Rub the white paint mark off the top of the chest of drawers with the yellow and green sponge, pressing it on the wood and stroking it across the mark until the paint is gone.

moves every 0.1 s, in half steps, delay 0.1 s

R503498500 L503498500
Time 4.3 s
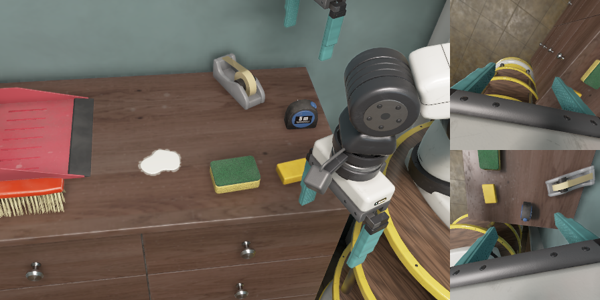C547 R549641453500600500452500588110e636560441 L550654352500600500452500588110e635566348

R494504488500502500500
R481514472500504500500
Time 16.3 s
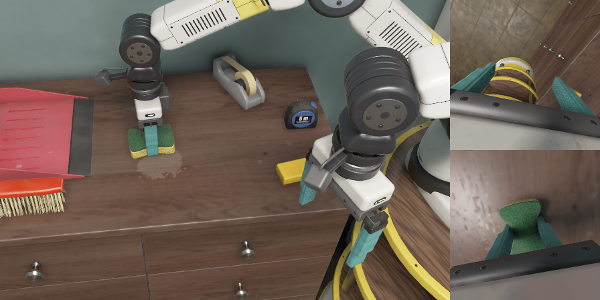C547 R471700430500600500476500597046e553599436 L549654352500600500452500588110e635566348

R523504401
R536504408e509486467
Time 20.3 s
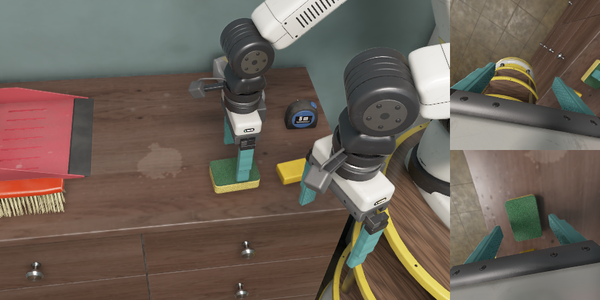C547 R517682413500600500477500597109e590568434 L550654352500600500452500588110e636566348

R501452498
R503478500
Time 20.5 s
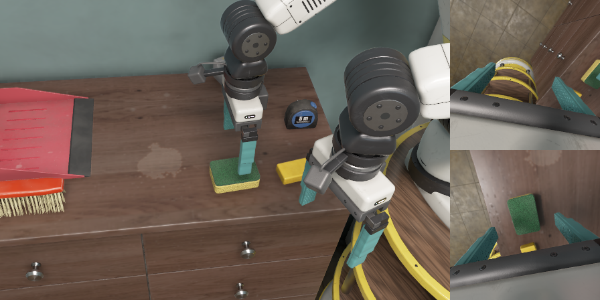C547 R517676413500600500477500597110e593567434 L550654352500600500452500588110e635566348

hold
hold
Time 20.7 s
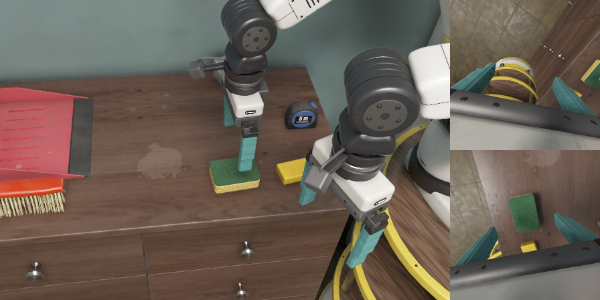C547 R517676413500600500477500597110e593567434 L549654352500600500452500588110e635566348

hold
hold
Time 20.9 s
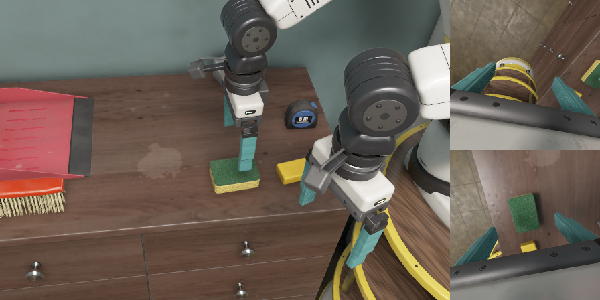C547 R517676413500600500477500597110e593567434 L549654352500600500452500588110e635566348

hold
hold
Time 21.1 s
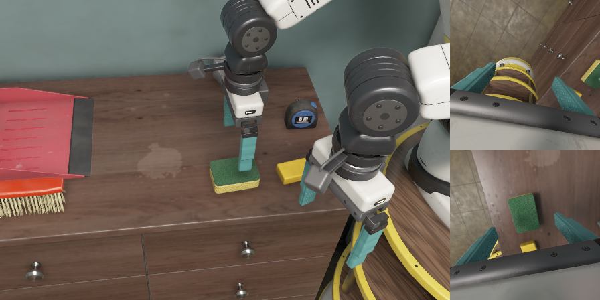C547 R517676413500600500477500597110e593567434 L550654352500600500452500588110e635566348

hold
hold
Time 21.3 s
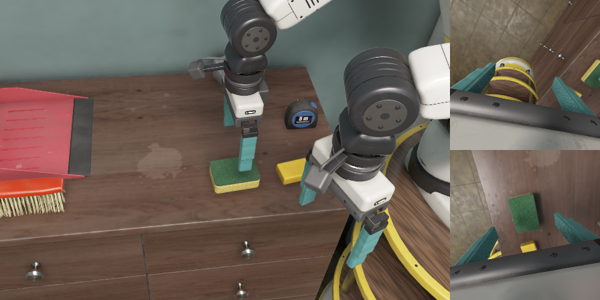C547 R517676413500600500477500597110e593567434 L550654352500600500452500588110e636566348

hold
hold
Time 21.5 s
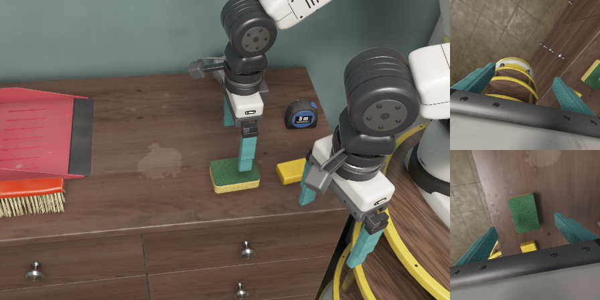C547 R517676413500600500477500597110e593567434 L550654352500600500452500588110e636566348

hold
hold
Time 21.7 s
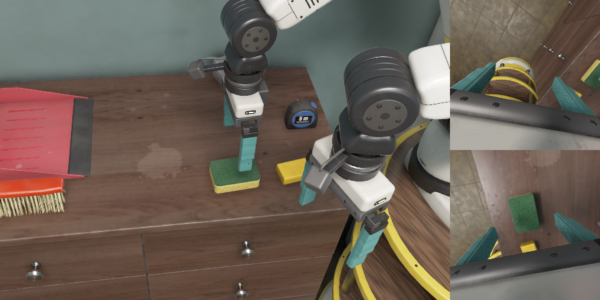C547 R517676413500600500477500597110e593567434 L550654352500600500452500588110e636566348

hold
hold
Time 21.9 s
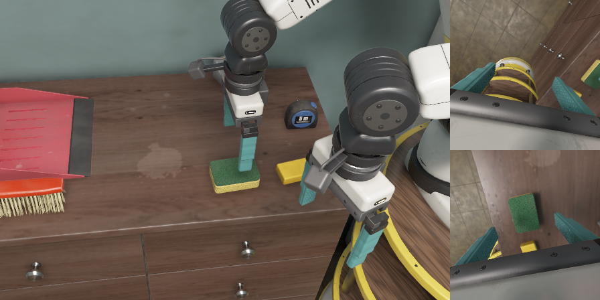C547 R517676413500600500477500597110e593567434 L550654352500600500452500588110e636566348

hold
hold
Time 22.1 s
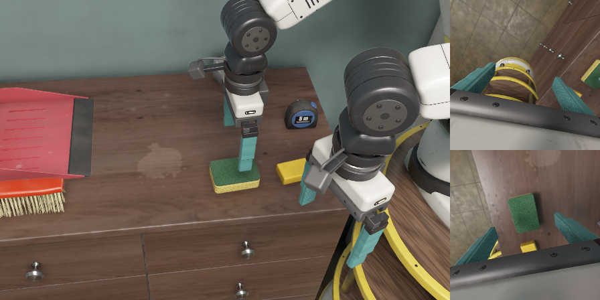C547 R517676413500600500477500597110e593567434 L550654352500600500452500588110e636566348

done
